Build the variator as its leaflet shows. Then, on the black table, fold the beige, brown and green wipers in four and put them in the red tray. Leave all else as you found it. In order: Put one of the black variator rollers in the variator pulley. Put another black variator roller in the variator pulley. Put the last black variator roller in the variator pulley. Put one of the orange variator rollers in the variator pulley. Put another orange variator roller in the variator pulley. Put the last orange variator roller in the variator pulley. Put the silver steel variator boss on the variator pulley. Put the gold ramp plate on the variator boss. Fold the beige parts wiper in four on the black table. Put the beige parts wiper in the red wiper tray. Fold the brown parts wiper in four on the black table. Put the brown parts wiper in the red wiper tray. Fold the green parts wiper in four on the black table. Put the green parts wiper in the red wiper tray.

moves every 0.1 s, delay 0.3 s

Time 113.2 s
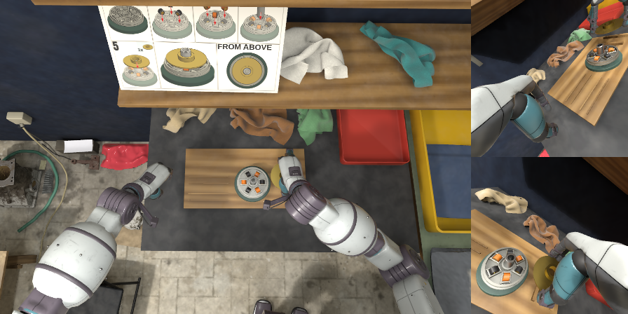C575 R544773308500600500500500600088t522509653i530617657m506616654e635773236 L445775301500600500457500410018t522469653i523415655m509445592e398672182

R472498497e493476520
R481500497e495485513
R489503498e499491508
R493505499e502493506
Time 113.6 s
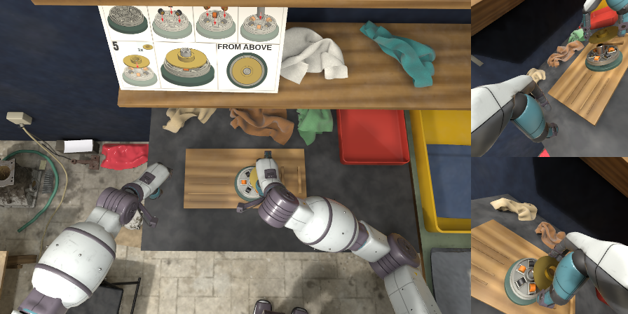C575 R526772306501600500500500600088t522509653i530617657m506616654e626765244 L445775301500600500457500410018t522469653i523415655m509445592e398672182

R496506500e505493506
R498505500e506492506
R499504500e507491506
Re506491505
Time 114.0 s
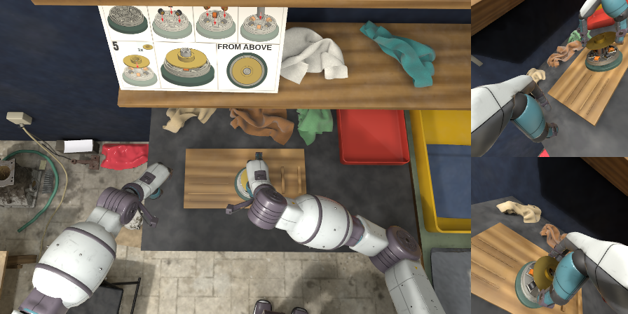C575 R521773305500600500500500600088t522509653i530617657m506616654e624760249 L445775301500600500457500410018t522469653i523415655m509445592e398672182

hold
hold
R500500499
hold
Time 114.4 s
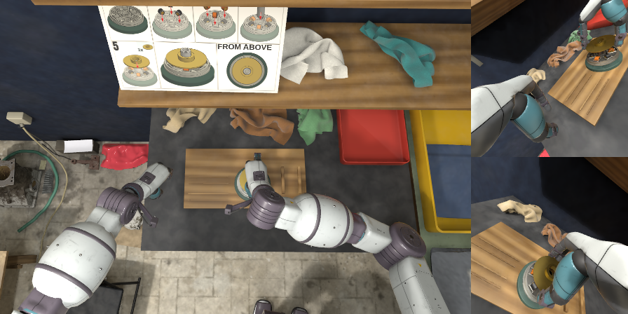C575 R520775305500600500500500600088t522509653i530617657m506616654e627756251 L445775301500600500457500410018t522469653i523415655m509445592e398672182

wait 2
R500500500t498514500m501489500e503495504
R499501501e505491507
R500501501e506489507
R500501501t499515499i499497500e505490506
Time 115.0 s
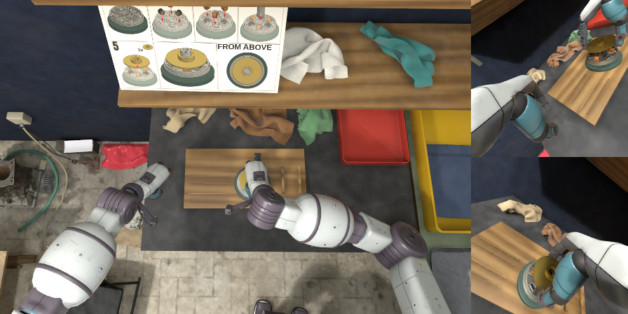C575 R520775305500600500500500600088t522509653i530617657m506616654e627757251 L445775301500600500457500410018t522469653i523415655m509445592e398672182

R500502500e504494503
R500503500
R500502500
R500502500
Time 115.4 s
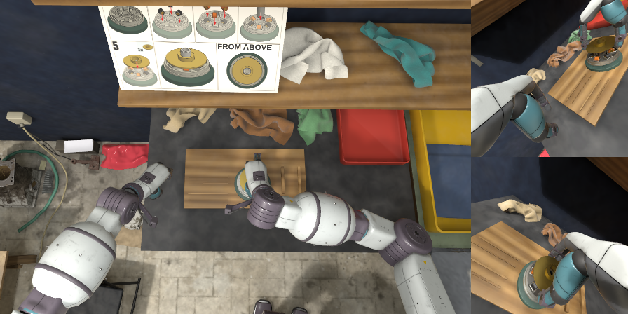C575 R520776305500600500500500600087t521509653i530617657m506616655e629753254 L445775301500600500457500410018t522469653i523415655m509445592e398672182

R500501500
R500501500
hold
Rt501515500
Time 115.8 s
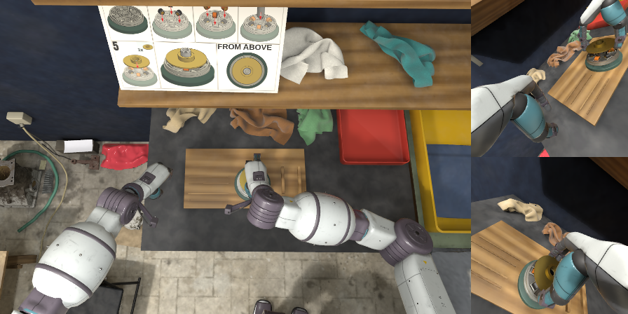C575 R520777305500600500500500600087t521509653i530617657m506616655e629753254 L445775301500600500457500410018t522469653i523415655m509445592e398672182

hold
hold
R500500499
R500501499
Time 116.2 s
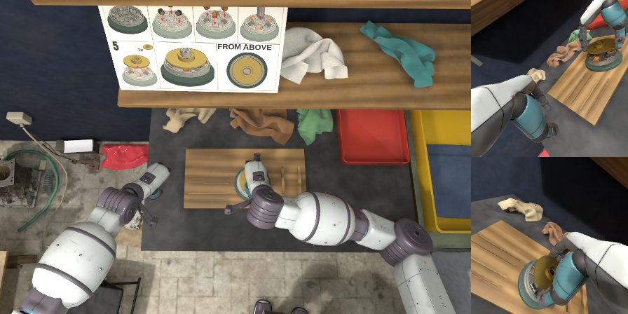C575 R520777305500600500500500600087t521509653i530617657m506616655e629753254 L445775301500600500457500410018t522469653i523415655m509445592e398672182

R499502499
R499502500
R499502500
R500502500
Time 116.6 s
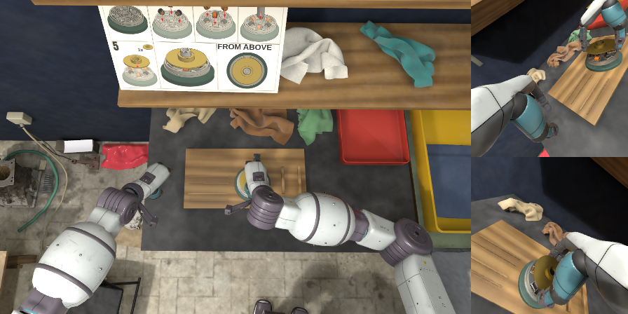C575 R520778305500600500500500600087t522509654i530617657m506616655e629753253 L445775301500600500457500410018t522469653i523415655m509445592e398672182

R500502500
R500502500
R500502500
R500502499
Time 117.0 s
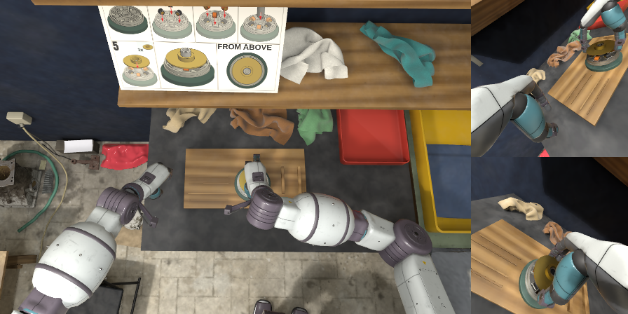C575 R520779305500600500500500600087t522509654i530617657m506616655e629754253 L445775301500600500457500410018t522469653i523415655m509445592e398672182

R500502500
R500501500
R500501500
hold
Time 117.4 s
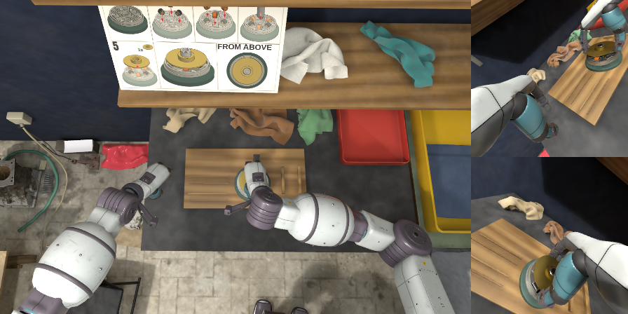C575 R520780305500600500500500600087t522509654i530617657m506616655e629754253 L445775301500600500457500410018t522469653i523415655m509445592e398672182

hold
hold
R500500500
hold
R500502500
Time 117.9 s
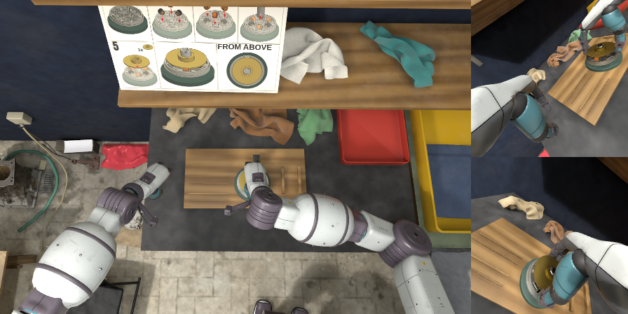C575 R519781305500600500500500600087t522509654i530617657m506616655e629754253 L445775301500600500457500410018t522469653i523415655m509445592e398672182

R500503500
R500504500
R500503500
hold
R501501500
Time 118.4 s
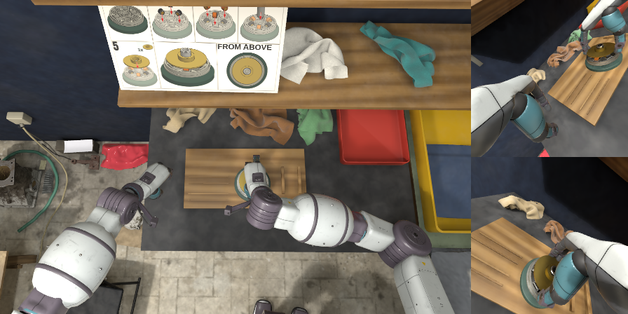C575 R519782305500600500500500600087t522509654i530617657m506616655e629755252 L445775301500600500457500410018t522469653i523415655m509445592e398672182

hold
hold
R500500500
hold
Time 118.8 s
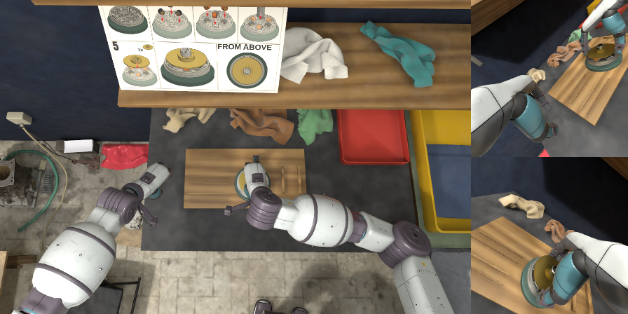C575 R519783305500600500500500600087t522509654i530617657m506616655e629755252 L445775301500600500457500410018t522469653i523415655m509445592e398672182

hold
hold
R500500500
R500501500t499511500i500498501m500491500
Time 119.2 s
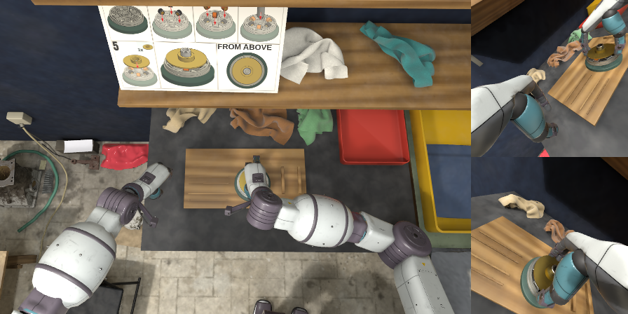C575 R520783305500600500500500600087t522509654i530617657m506616655e629755252 L445775301500600500457500410018t522469653i523415655m509445592e398672182

Rt500504500i500499500m500497500
Rt500499500i500500499m500501500
hold
Ri500502500
Rt500501500i500503499m500502500
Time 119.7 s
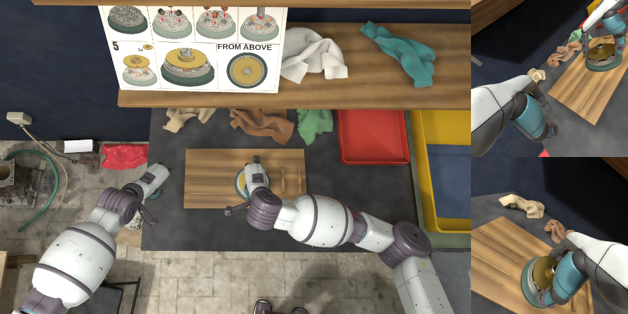C575 R520783305500600500500500600089t522508653i530617657m506617655e629756252 L445775301500600500457500410018t522469653i523415655m509445592e398672182

Rt500498500i500505499m500504500
Rt500491500i500509498m500507500
R500501500t501488501i500513497m500508500
Rt500486500i500512497m500505500
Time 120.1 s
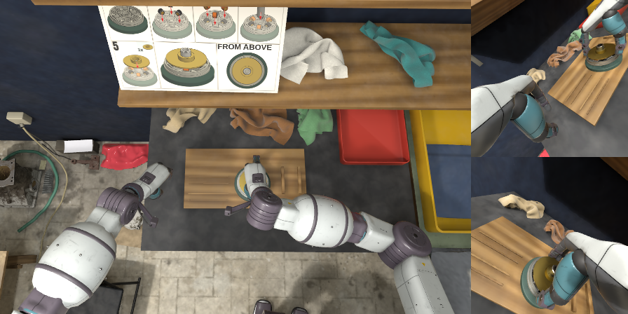C575 R520783305500600501500499600091t522506653i530617657m506618655e629756252 L445775301500600500457500410018t522469653i523415655m509445592e398672182

Rt500493499i500506498m500501500
Ri500501500
R500499500
R500496500
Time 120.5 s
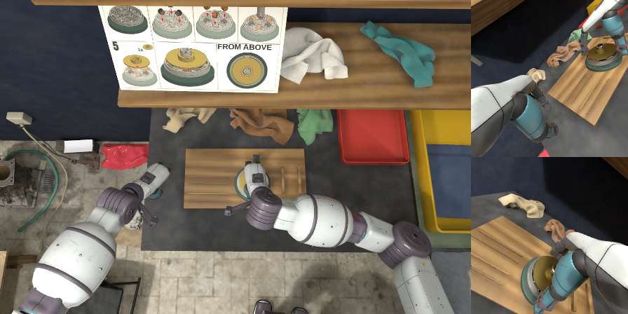C575 R520783305500600500500500600116t522492653i530631653m506626655e629756252 L445775301500600500457500410018t522469653i523415655m509445592e398672182

R500493500
R500489500e500493505
R500485500
R500478500i500499500
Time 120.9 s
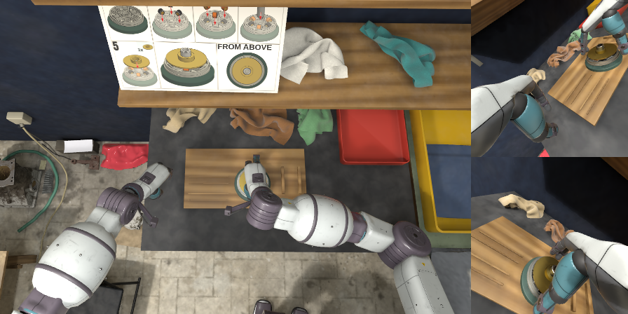C575 R520782305500600500500500600116t522491653i530629654m506625655e629755252 L445775301500600500457500410018t522469653i523415655m509445592e398672182

R500473500
R503471500i500498501
R509471500i500498501e505487508
R524473500i500497501e524478510
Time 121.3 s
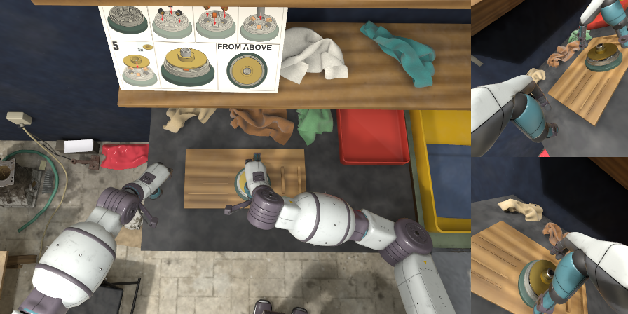C575 R520774305500600500500500600115t522491653i530628654m506625655e628752254 L445775301500600500457500410018t522469653i523415655m509445592e398672182

R539475501e545463514
R549481501e555461510
R549488499e552476501
R547493498e546492492
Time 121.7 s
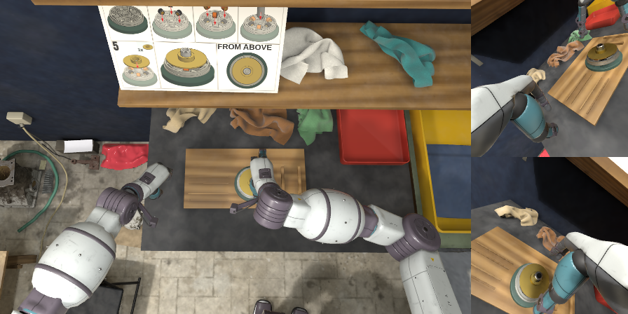C575 R526764305500600501500499600114t522491653i530626655m506625655e632747257 L445775301500600500457500410018t522469653i523415655m509445592e398672182

R545496498e543499488
R546496498e543498486
R547497497e543498484
R548497497e543498481
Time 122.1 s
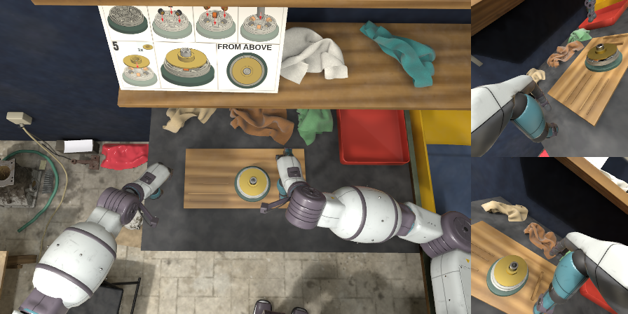C575 R545759304500600501500499600114t522491653i530625655m506625655e652737258 L446775301500600500457500410018t522469653i523415655m509445592e398672182

R548498497e543497479
R549499496e544496477
R548499496
R541499496
